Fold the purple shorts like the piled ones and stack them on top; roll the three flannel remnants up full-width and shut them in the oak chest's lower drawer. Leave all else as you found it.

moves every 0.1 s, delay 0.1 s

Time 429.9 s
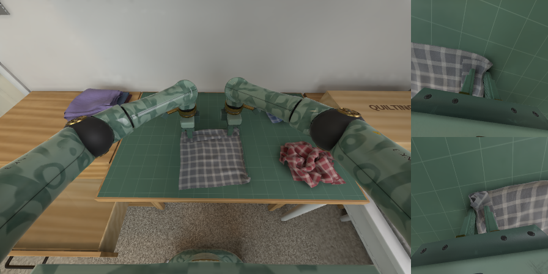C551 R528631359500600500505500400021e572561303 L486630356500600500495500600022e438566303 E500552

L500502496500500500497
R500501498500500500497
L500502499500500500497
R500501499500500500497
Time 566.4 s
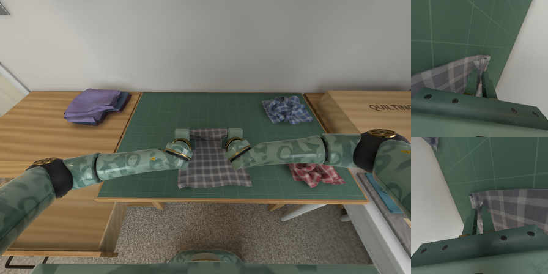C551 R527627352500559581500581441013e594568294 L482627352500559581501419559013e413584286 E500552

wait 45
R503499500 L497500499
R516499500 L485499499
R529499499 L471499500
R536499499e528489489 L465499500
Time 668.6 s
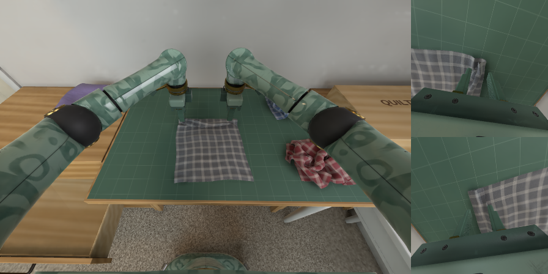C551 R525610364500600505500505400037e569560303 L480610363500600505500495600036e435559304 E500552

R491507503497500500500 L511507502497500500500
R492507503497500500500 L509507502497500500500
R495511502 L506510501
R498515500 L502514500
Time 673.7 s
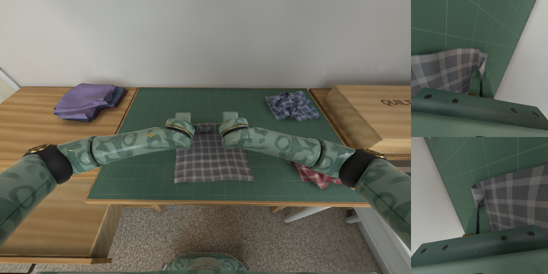C551 R521614354500565576500576435003e590578289 L484614354500565576500424565003e415577291 E500552

R500506495505500500500 L500506495505500500500
R500506496505500500500 L500505496504500500500
L500503497503500500500
R500501498
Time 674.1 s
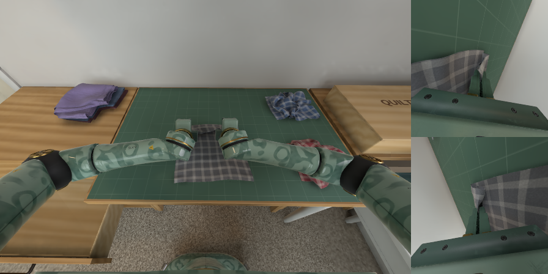C551 R521617352500559581499581441003e591581286 L484616353500560580501420560003e415579289 E500552

hold
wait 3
R500499500500500500510 L500499500500500500511
R504498500 L497498500
R519497500 L481498500
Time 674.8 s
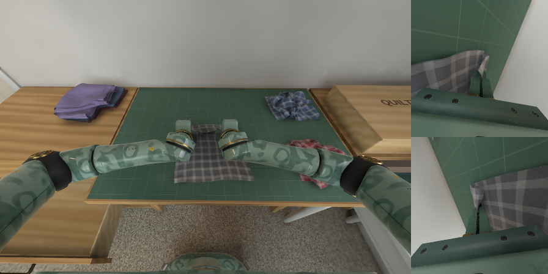C551 R521617352500559581499581441013e591582286 L484616352500559581500419559008e414579289 E500552

R536498500 L464498500
R545499499 L455499499
R543498499499500500505e536483486 L457498500499500500504
R526495500494500500500 L473495501494500500500
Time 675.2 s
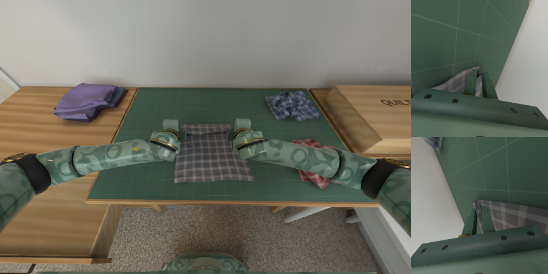C551 R534616352500559581499581441013e602578282 L472616353500559581500419559014e404577285 E500552

R509491501488500500504 L491491502488500500505
R499488502484500500500 L501489501484500500500
R498488501483500500505 L502488501483500501504e506481516
R497487500484500500500 L502487501484500501500e507480516
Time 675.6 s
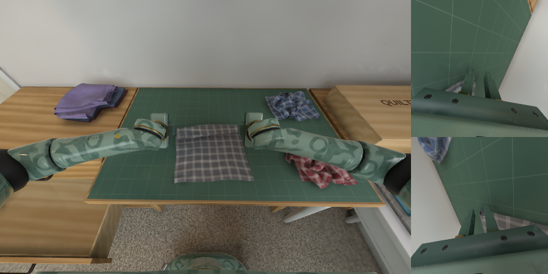C551 R540613353500570572499572430022e607572283 L465613353500570571500429570023e399570285 E500552

R496488501484500500503 L504488501484500500504
R490493502483500500500 L510492501483499500500
R483498502483500500503 L516497502483499500503
R478500502482500500500 L521499503483500500500
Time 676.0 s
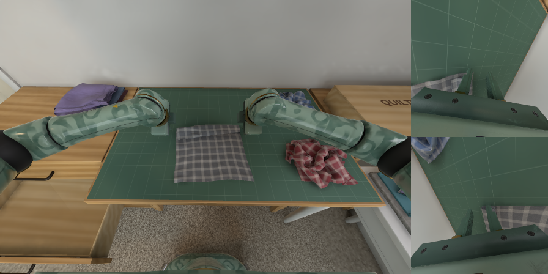C551 R538609354500585553500553415030e602566289 L467609354500585553500447585031e403563292 E500552

R478499502482500500504 L522500503483500500503
R478499502483500501500 L522499503483500500500
R478499502483500501503 L522499502483500500504
R479499503483500500500 L521498502483500500500
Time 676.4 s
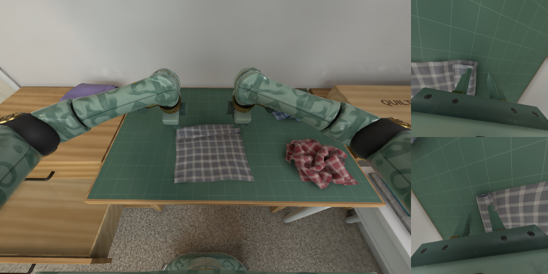C551 R529609355500595530500530405037e590561297 L476609355500595530500470595037e416559299 E500552

R480498502484500500500 L519499502484500500500
R487498501490500500500 L512498501490500500500
L505499500
R500499499
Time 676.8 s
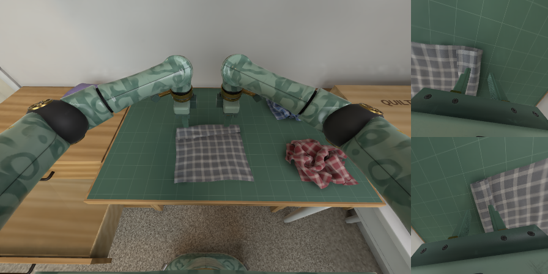C551 R522609356500600509499509400040e576557302 L484608356500600509501491600041e429556304 E500552

hold
L500500499500500500511
L499502494501500500500
L498504489502500500514
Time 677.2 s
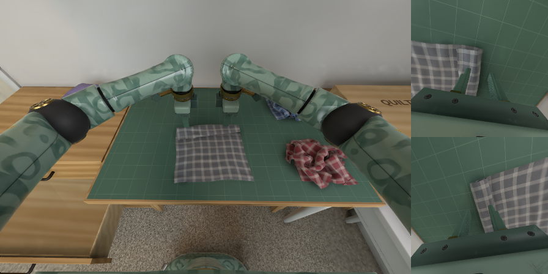C551 R522609356500600509499509400040e576557303 L484608356500600508501492600049e429556304 E500552

L498505487502500500500
L498505487502500500512
L498505487502500500500
L498506487502500500500
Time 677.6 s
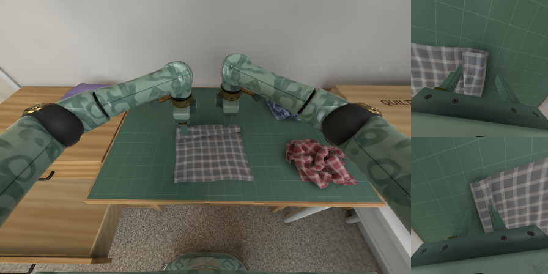C551 R522609356500600509499509400040e576557303 L484610351500599511501489599075e425557303 E500552

L499508491
L499512496
L500514499500500500500
L500513500
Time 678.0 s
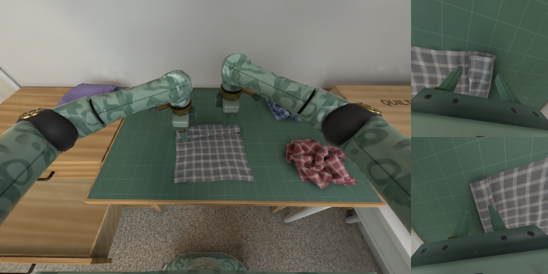C551 R522609356500600509499509400040e576557303 L483614348500599513501487599075e422560301 E500552

L500507503
L500503505500500500497
L500500507500500500497
L500499507
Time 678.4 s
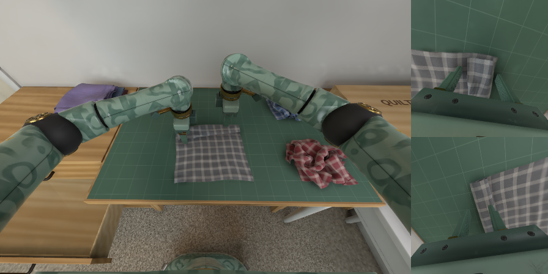C551 R522609356500600509499509400040e576557303 L483618349500599513501487599073e423562301 E500552

L500499507
L500499507
L500499507
L500499507501500500497
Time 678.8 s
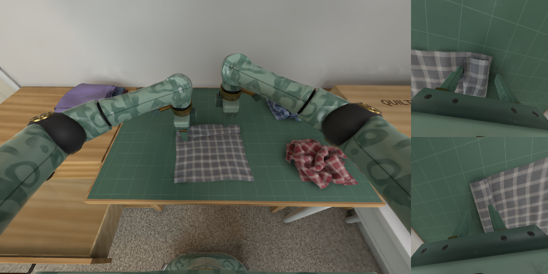C551 R522609356500600509499509400040e576557303 L483618352499599513501487599072e425562301 E500552

L500500507
L500498506500500500496
L501493502
L502488497499500500495
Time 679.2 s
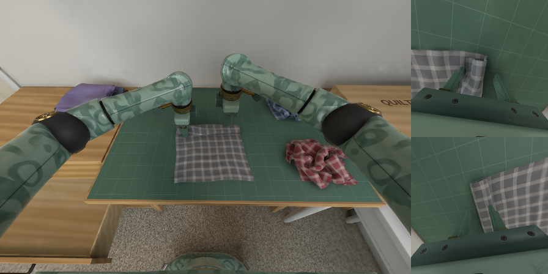C551 R522609356500600509499509400040e576557303 L483618355499599513501487599065e427562302 E500552

L502486495498500500500
L502485494497500500495
L502485494497500500500
L502486495498500500500
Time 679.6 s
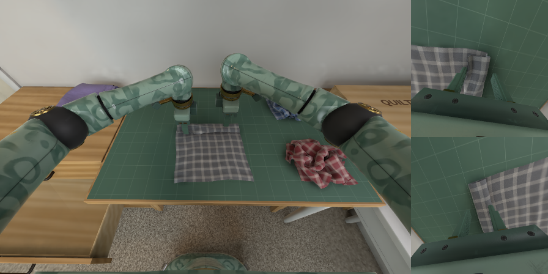C551 R522609356500600509499509400040e576557303 L484613354499599511501489599055e427559303 E500552

L501491497
L501497498499500500500
L500499499
hold
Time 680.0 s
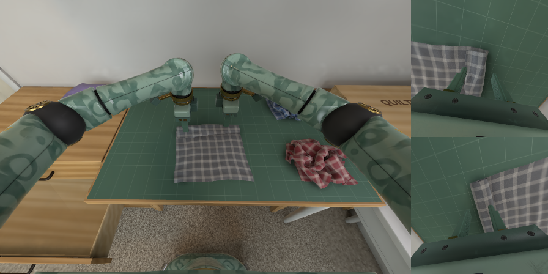C551 R522609356500600509499509400040e576557303 L484609352500600509501491600055e427556303 E500552

R500500499 L500500500500500500492
R499504499497500500500 L500503500498500500500
R499508500495500500500 L501506501496500500492
R499510500494500500500 L501508503494500500500
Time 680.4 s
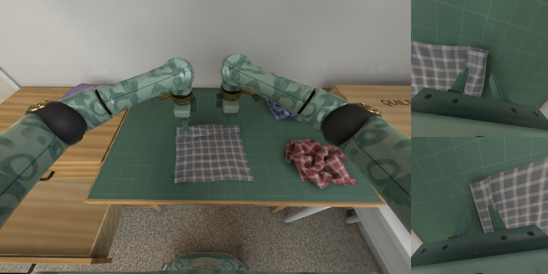C551 R522610356500600507499507400040e575558303 L484610353500600507501493600047e428557304 E500552

R499510500495500500500 L501509502494500500500
R499513500497500500500 L501512501
R499515499 L500515500
R500517499 L500517499
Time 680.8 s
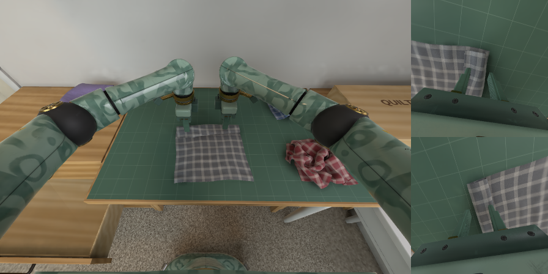C551 R521614356500600500499500400040e571559303 L485614353499600500501500600039e432558304 E500552

R500516499 L500516499
R500510500 L500510499
L500503500
hold
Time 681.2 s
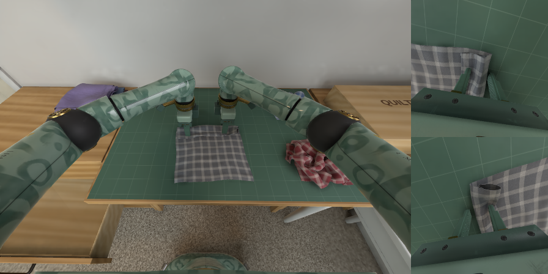C551 R521620356500600500499500400040e570562302 L485620353500600500501500600039e433561303 E500552

hold
R501501500500500500490 L500502500500500500490
hold
hold
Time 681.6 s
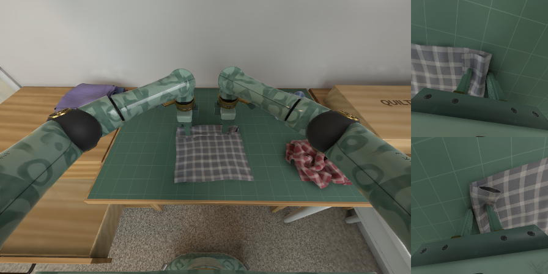C551 R521620356500600500500500400030e570562302 L485620353500600499501501600030e433561303 E500552

hold
R501501500500500500491 L499502501501500500490
L499502501501500500490
hold
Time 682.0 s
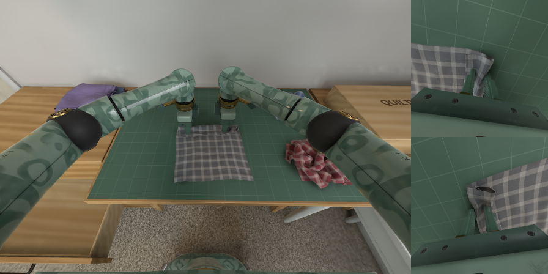C551 R521620356500600499500499400022e570562302 L485620353500600500501500600020e433561303 E500552

hold
R500501500501500500490 L499502501500499500490
L499502501500499500490
R500502500
R500502500499500500494 L499502500501500500489
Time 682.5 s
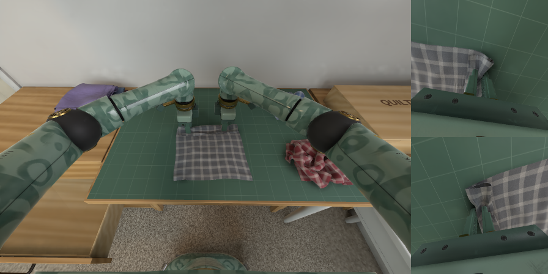C551 R521620356499600500500500400012e570562302 L485620353500600499500501600011e433561303 E500552

R500502500499500500494
L499502501
L499502501500500501500
hold
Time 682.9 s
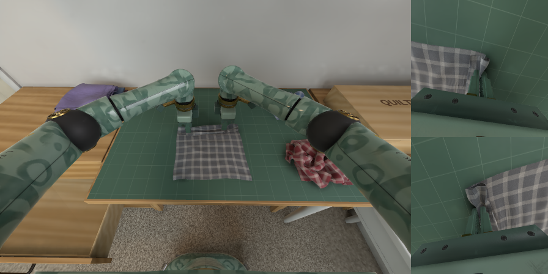C551 R521620356500600500500500400006e570562303 L485620354500600500500500600004e433561303 E500552

hold
hold
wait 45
R501500499504501500500 L498498501504500500500
R502495497508501500500 L498493502508500500500
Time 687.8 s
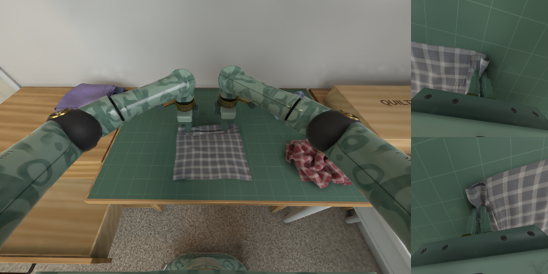C551 R521620356500600500500500400006e570562303 L485620354500600500501500600004e433561303 E500552

R502492496510500500490 L498490502509500500500
R502490495510500500500 L498488501510500501500
R502490494513500499500 L498490498513500501500
R502491494515500499500 L498491496515500500500
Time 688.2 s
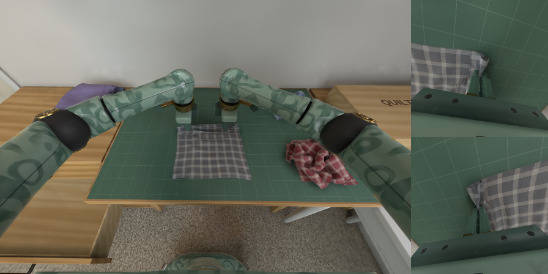C551 R521616354499599515499515401003e577562301 L484616354500599514501486599004e428561302 E500552

R502492494517500500500 L499492494516500500500
R502492494517500500500 L499492493517500500500
R502495492518500499500 L499495492518500500500
R502498491519501499500 L498498490519500500500
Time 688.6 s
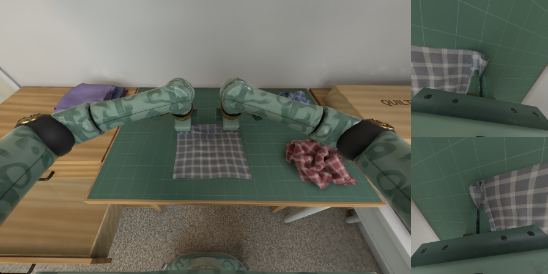C551 R521613352499593537500537407003e586564298 L484613352500593537501463593004e420562300 E500552

R502500490520501499500 L498500489520500501500
R502500489519500499500 L499500489520499500500
R501500490518500499500 L499501490518499500500
R502502491516501500500 L499502491516500500500
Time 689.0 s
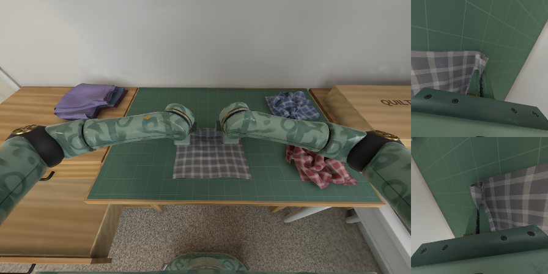C551 R521613347500580561500561420003e591569294 L484613348500579561500439579004e414566296 E500552

R501503491515501500500 L499503491515500501500
R501503492515500499500 L499503491514500500500
R502503493512500499500e503508494 L499504493511499500500
R501505494508500500500 L499505494507499500500e499506496
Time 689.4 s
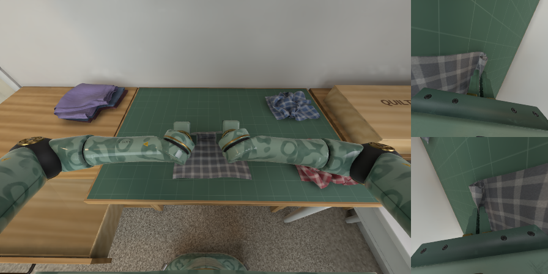C551 R521615344500565576500576435003e593574290 L484614344501565576500424565004e413572293 E500552

R501505496506501500500 L499505495506500500500
R501505496505501500500 L499505496505500500500
R501504497
hold
